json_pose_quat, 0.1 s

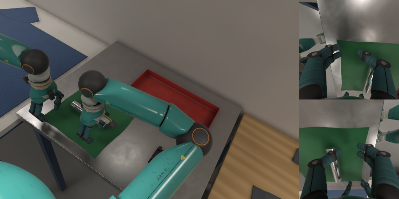R 396 -51 49, 0 1 -100, -98 18 0, 39, tips 0 -29 146, 12 28 147, -12 28 147. L 404 139 28, 0 1 -100, 98 -19 0, 39, tips 0 29 145, 12 -27 146, -12 -27 146. Base. Camera 49 -288 725, 64 15 -75, 39 -91 15
{"right": {"position": [0.396, -0.051, 0.049], "rotation": [0.004, -0.642, 0.767, 0.003], "gripper": 0.039, "thumb": [0.000, -0.029, 0.146], "index": [0.012, 0.028, 0.147], "middle": [-0.012, 0.028, 0.147]}, "left": {"position": [0.404, 0.139, 0.028], "rotation": [0.001, -0.773, -0.634, -0.003], "gripper": 0.039, "thumb": [0.000, 0.029, 0.145], "index": [0.012, -0.027, 0.146], "middle": [-0.012, -0.027, 0.146]}, "base": [0.000, 0.000, 0.000]}

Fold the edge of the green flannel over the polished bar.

{"right": {"position": [0.371, -0.076, 0.037], "rotation": [-0.002, -0.639, 0.770, 0.003], "thumb": [0.000, -0.029, 0.145], "index": [0.012, 0.027, 0.147], "middle": [-0.012, 0.027, 0.147]}, "left": {"position": [0.404, 0.139, 0.021], "thumb": [0.000, 0.029, 0.146]}}
